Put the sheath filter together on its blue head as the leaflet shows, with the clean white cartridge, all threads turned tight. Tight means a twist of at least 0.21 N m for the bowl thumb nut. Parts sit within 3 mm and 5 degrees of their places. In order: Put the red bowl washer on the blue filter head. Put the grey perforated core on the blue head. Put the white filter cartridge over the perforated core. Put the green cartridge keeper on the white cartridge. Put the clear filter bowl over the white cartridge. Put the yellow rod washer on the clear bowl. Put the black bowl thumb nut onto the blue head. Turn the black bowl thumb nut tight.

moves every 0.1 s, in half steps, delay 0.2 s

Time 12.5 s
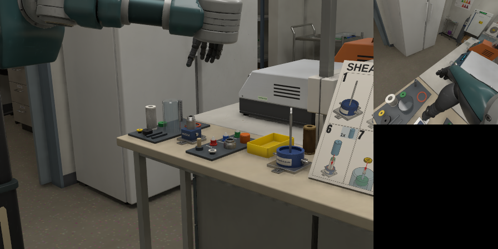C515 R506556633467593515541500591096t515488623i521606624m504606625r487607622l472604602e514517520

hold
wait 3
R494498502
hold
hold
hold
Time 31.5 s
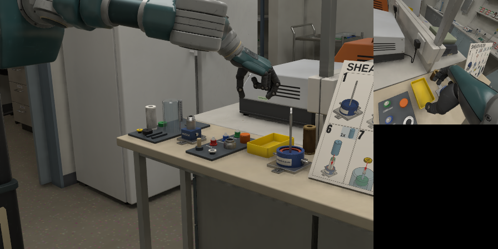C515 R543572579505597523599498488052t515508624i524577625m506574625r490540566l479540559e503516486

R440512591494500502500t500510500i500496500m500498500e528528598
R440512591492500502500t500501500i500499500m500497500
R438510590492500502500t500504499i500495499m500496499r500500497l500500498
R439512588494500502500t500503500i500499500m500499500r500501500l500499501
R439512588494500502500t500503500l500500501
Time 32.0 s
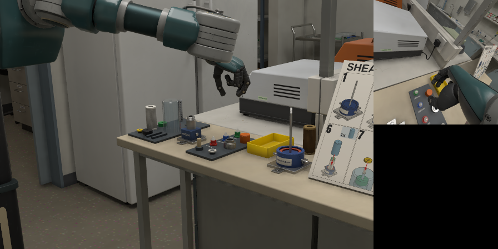C515 R528575603504599516599498489030t515522624i524568625m506567625r490540566l479540559e512526512

R440510591492500504500t500506499i500498500m500498499r500501499l500500499e491520610
R440510591492500502500t500499500i500501500m500501500r500500501l500500501e485510611
R438510590494500502500t500500501l500500501e477510609
R439512588494500502500t500499501e470512604
R441510589494500502500e462508604
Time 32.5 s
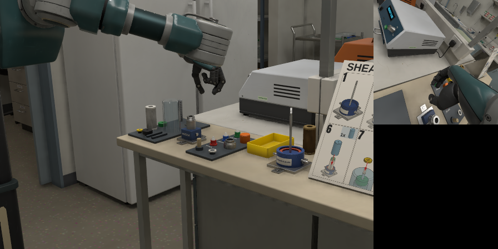C515 R513578627503600509599498489024t515526624i524566625m506566625r490541565l479539559e510532543

R441510589492500502500e454504601
R441512587492500502500e448502597
R443512583494500502500e444500591
R452508569496498502500
R463504550496498500500
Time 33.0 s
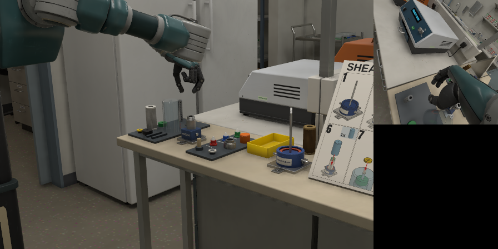C515 R497581650501600502599499489026t515526625i524567625m506567625r490541566l478539560e499534571

R478502529
R489500511
hold
hold
hold
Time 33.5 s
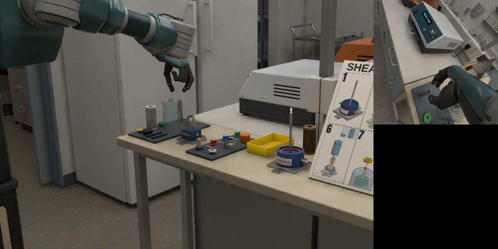C515 R491582660501600499599499489026t515526625i524567625m506567625r490541566l478539560e490534583

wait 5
R498500500
hold
hold
hold
R498518498
R498538496
R498552496
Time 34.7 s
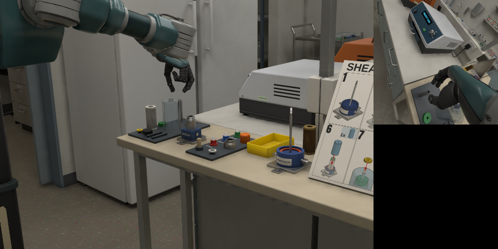C515 R491583660501600500599499489026t515526625i524567625m506567625r490541566l478539560e490534583

R498556496
R496548498500500500500
R496536500
R498518500
hold
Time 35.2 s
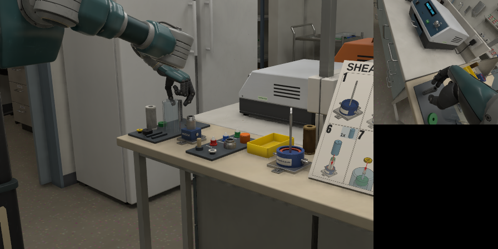C515 R491595659500600499599500489026t515526625i524567625m506567625r490541566l478539560e488540582

hold
hold
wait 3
Rt500506500i500496500m500496500
hold
Rt500506500i500496500m500496500
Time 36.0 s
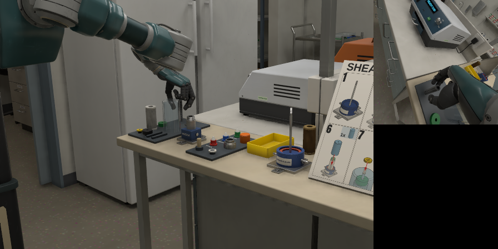C515 R491597659500600499599500489026t515526625i524567625m506567625r490541566l478539560e487541582

Rt500505500i500496500m500496500
Rt500505500i500496500m500496500
Rt500505500i500496500m500496500
Rt500505500i500495500m500496500
Rt500500499i499500500m500496500
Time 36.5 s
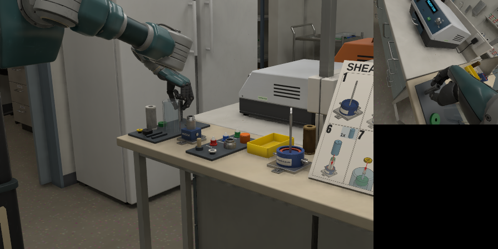C515 R491597659500600499599500489010t515535625i524561625m506560625r490541566l478539560e487541582

Ri500501500m500495500
Rt501507498i499497499m500499499r500500499l500500499
Rt501513497i499493498m500499498r500500497l501500498
Rt501513497m500498498l501500497
R498490500i499492498m499496498r500500497e504490504
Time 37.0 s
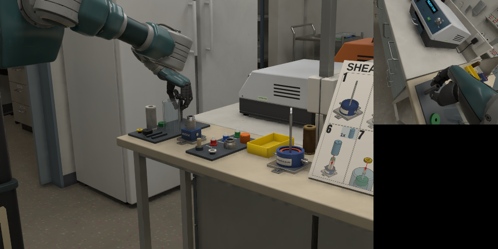C515 R491597659500600499599500489007t515536624i524560626m506556625r490541566l478539560e487541582

R498472498r500500497l501500497e510482503
R511460479r500500497e525482483
R529460450i498491497m500498499r500500497l500500498e545486455
R546466427r500500497l500500498e556490431
R553468415t502511497i498490497l500500498e559486419
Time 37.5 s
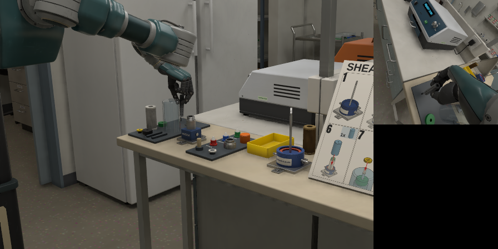C515 R493592656501600499599499489004t514538624i525560626m505555624r490540561l479539555e490538580

R553468413t503513496r500501497l500501498
R551468415t503514495i498489496m500497499l500501498
R551468415
R551466415r499501499l500501499e537478410
R553468413m500498499l500501499e532474408
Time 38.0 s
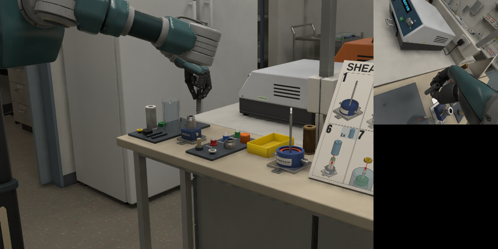C515 R508583634500600500599500489003t514539624i525560626m506555624r490541557l479540552e505535559

R553468415t503509497i497490497m500501501r500501499e526472407
R551468415500500498500r500501499l500501499e517474409
R551468415e512474407
R551468415e506472406
R553466415e500470406
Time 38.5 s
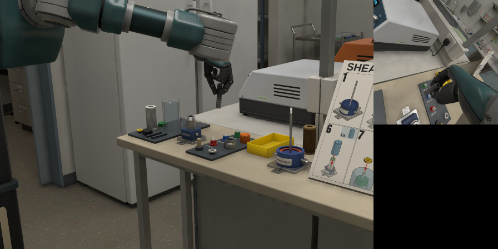C515 R522575611500600500599500489004t515539624i524561626m506555625r490542556l478542551e512528534

R553466415e494470405
R551468413e487470409
R551468413t503510497i498489496r500501500e483466413
R551468415
R551468415t503511497i498488496m500499500
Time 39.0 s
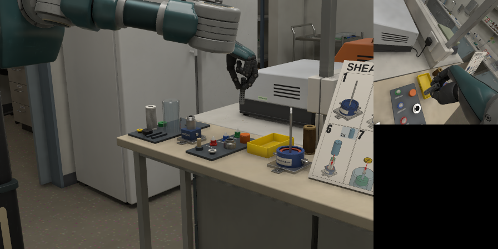C515 R537567587500600500599500489004t515539624i524561626m506555625r490543556l478542551e512521509

R553466413498500498500t503512496
R553466413
R551466415
R549470417t503512495
R549472419t503513495i497488495
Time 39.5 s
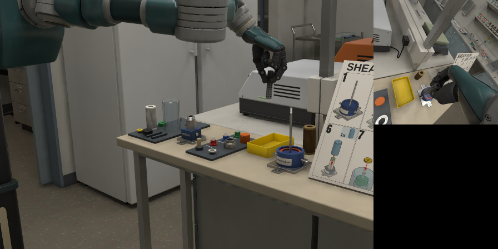C515 R552559564500600500599500489004t515539624i525560626m506555625r490543556l478542551e505513488

R536490438
R516514469t503514495i497487495m500499499
R502524492
R498514500t504514495
hold
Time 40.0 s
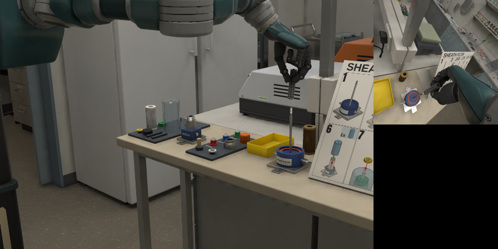C515 R561557549500600500599500489003t514539624i525560626m506555624r490543556l478542551e498509477

hold
hold
hold
hold
hold
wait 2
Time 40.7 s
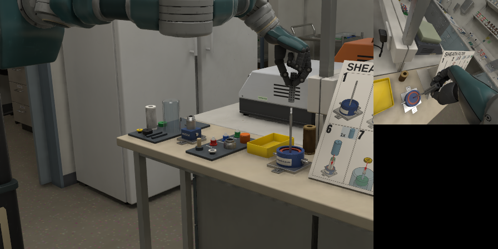C515 R561558549500600500599500489003t514539624i525560626m506555624r490543556l478542551e498509477

R496498502
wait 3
R496508500
R496518500500502500500
R496524500
R496526500
R496534500t505514495
R496548500
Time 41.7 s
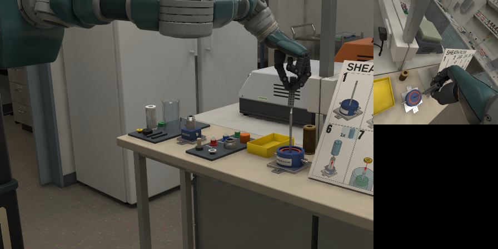C515 R561562549500600500599500488003t514539624i525560626m506555624r490543556l478542551e498510477

R496558500
R498562500
R498564500
R498564502
R498560502t505513496i497489496m501501501e509510515
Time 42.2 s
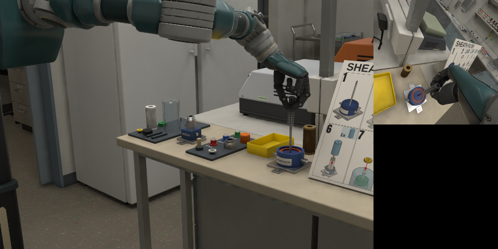C515 R561575549500600500599500488004t515538624i525560626m506554624r490543556l478542551e498512478

R498552500
R498536502t505511497i498490497
R496524500t504513496
Rt504512496i498491497
R498502502
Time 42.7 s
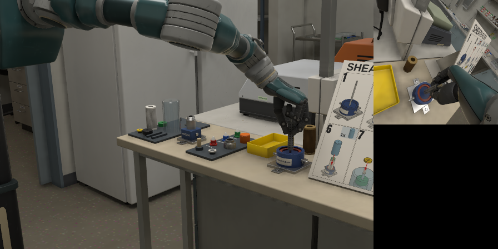C515 R561590549500600500599500488005t515537625i524560626m506555625r490543556l478542551e500515481

hold
hold
Rt503510497i499492498
Rt501503499i500497499
Rt500499500i500501500
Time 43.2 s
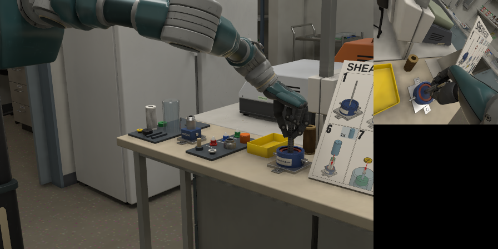C515 R561591549500600500599500488005t516537625i523560626m507555625r490543556l478542551e500516481

R498496500500498500500t500499500m500502500
R496478500t500498500i499502500m500503500
R496452500500500500500t500498500i500503500m500504500
R498422500t500494499i500505499m500507500r500499501l500499501
R494404504t500489499i500510499m500511500r500500503l501497503
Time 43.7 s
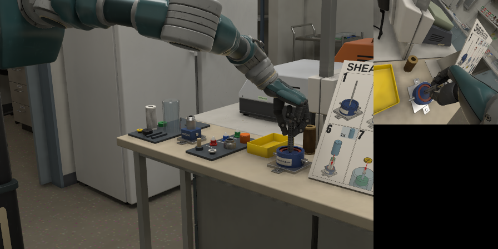C515 R561589549500600500599500489010t515535625i523562626m506557625r490543556l478542551e500515480

R477408519498490500500t500485500i500513500m500515501r500499505l501498505
R458426538498476500500m500512500r500497505l500499503
R438462558500462500500i500504500m500507500r500498505l500501504
R424494572500454500500r500499504l501499504
R415510579500450502500l501499504
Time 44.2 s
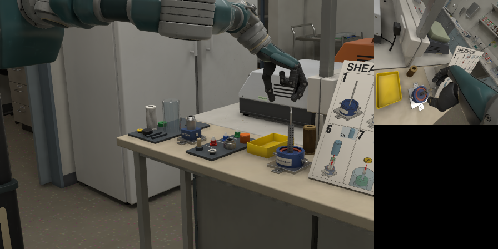C515 R556567554500600500600500500040t515520625i523576626m507574625r490541561l478540555e498511477

R415510581500448502500r500500502
R413510581500448500500
R413510579500448500500r500500501e516508527
R415510579500448502500
R415510579500450502500
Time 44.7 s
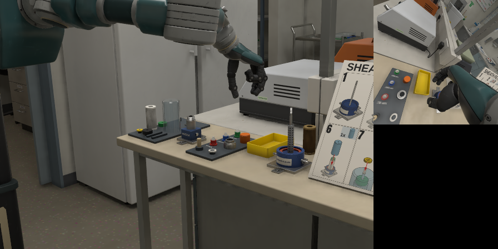C515 R534570575500600499589500546042t515518625i523576625m507575625r490540565l479539559e500513481

R413512577500450502500
R415510579502450500500
R415510579502450500500
R415510579500448500500e524516562
R415510577500448500500
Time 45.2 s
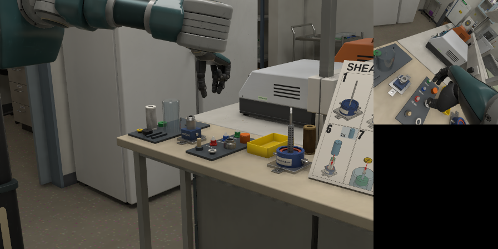C515 R512573596500600499558501581042t515518625i523576625m507575625r490540566l479539559e506518493

R415510579502450500500
R415510579500450502500
R415510579500450502500
R415510579502450500500
R415510577502450500500e502512592
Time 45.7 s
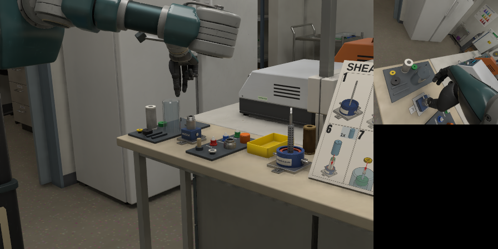C515 R490576618500600498514502599042t515518625i523576625m507575625r490540566l479539559e512524513

R417510575500450500500e498506596
R426514568500456500500e493508590
R451526543502472500500
R477534519502488500500
R492524502
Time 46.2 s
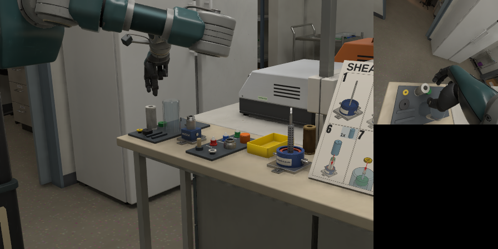C515 R470580637500600498471502596042t515518625i523576625m507575625r490540566l479539559e512527539

hold
R498500500
hold
hold
hold
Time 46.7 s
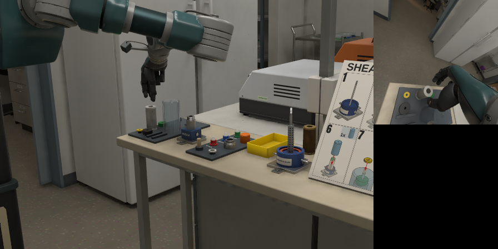C515 R469584638500600499468501595042t515518625i523576625m507575625r490540566l479539559e511530541

hold
R496514500
R496530502500498500500
R496542502
R496546502
R496540500
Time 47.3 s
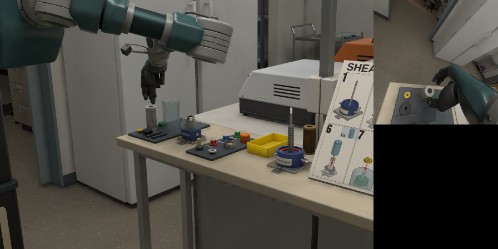C515 R469587638500600499468501595042t515518625i523576625m507575625r490540566l479539559e511532541

R496530500
R496516500
R496506500
hold
hold
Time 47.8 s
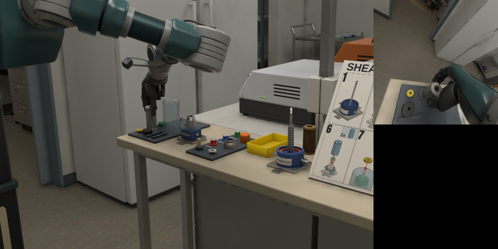C515 R468596638500600499468501595042t515518625i523576625m507575625r490540566l479539559e509536541

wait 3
Rt500506500i500495500m500495500
Rt500512500i500489500m500489500
Rt500505499i500494500m500495500
Rt500506499m500498500r500500499
Rt501511497i500498499m500497498r500500497l500500498
Rt501515497i499495499m499494498l501500497
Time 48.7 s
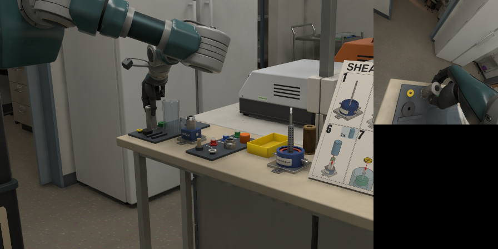C515 R469596638500600499468501595028t515525625i523568625m507568625r490540566l479539559e509536541

R496488500t501512497i499494498r500500497
R498468500t501512497i499492498m500493498r500500497l501501497
R498440502
R498414502r500500497l500500498e516452503
R504398494r500500497l500500498
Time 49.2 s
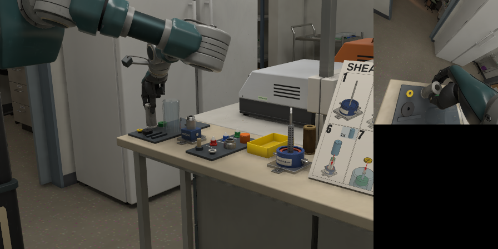C515 R469593638500600499468501595026t515528624i523569625m506568625r490540562l479539556e509535541

R517396481
R536412462t500513497r500501498l500501498
R555436443
R570462430
R577478426r499501499l500501499
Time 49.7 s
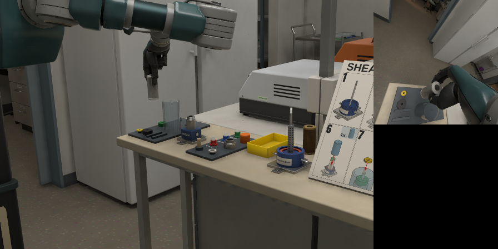C515 R473569635500600499468501595026t515527624i523569625m507568625r490540558l479540553e514522537

R579486425
R579488425e489478409
R579488425r500501499l500501499
R579486425
R579486423498500498500
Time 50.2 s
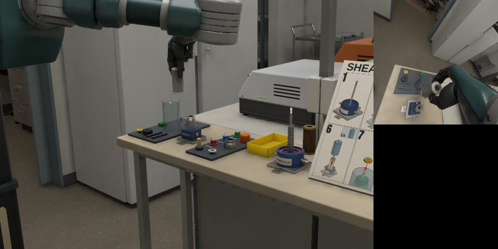C515 R494562615499600500468500595026t515527624i523568625m507568625r490542557l478541552e513516512

R579486423
R579488425
R579488425
R579486423
R577486422e482484465
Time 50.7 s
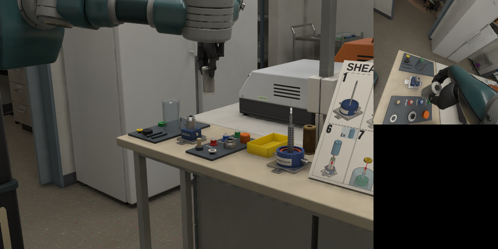C515 R515558594499600500468500595026t515527624i523568625m507568625r490543556l478542551e508513493

R577486422e486484473
R579486425
R579486425
R579486423
R577486422
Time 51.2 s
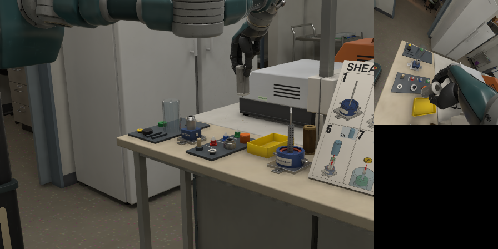C515 R537555574499600501467499595026t515527624i523568625m507568625r490543556l478542551e503510484

R577486424498500500500
R564502436
R545526455
R524544475
R507546490
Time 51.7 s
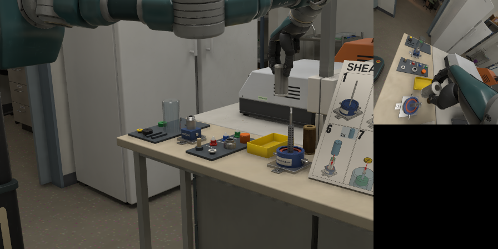C515 R558552554499600501467498595026t515527624i523568625m507568625r490543556l478542551e503510485

R498532498
R494514500
hold
hold
hold
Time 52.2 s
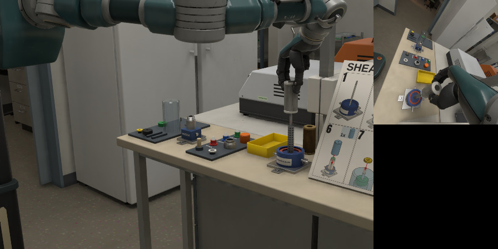C515 R562562550499600501467499595026t515527624i523568625m507568625r490543556l478542551e504512486

hold
hold
Rt502513497
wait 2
R498514500500500502500
R500530498e505504510
R500536498500500504500
